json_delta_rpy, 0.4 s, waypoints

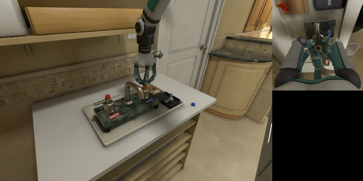R 614 -119 162, 0 0 -100, -39 92 0, 19, tips 0 -19 146, 20 -6 146, 11 14 147, -9 13 146, -14 -5 146. Base. Camera 205 346 469, 61 -61 -51, -71 -71 0

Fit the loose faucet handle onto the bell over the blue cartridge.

{"arm": {"position": {"x": 0.3, "y": 0.2, "z": -9.5}, "grip": 0.02, "thumb": {"thumb_x": 0.0, "thumb_y": 13.7, "thumb_z": -7.7}, "index": {"index_x": -19.3, "index_y": 4.1, "index_z": -10.4}, "middle": {"middle_x": -15.9, "middle_y": -18.1, "middle_z": -15.0}, "ring": {"ring_x": 11.1, "ring_y": -11.2, "ring_z": -8.4}, "little": {"little_x": 21.0, "little_y": 8.6, "little_z": -14.0}}}
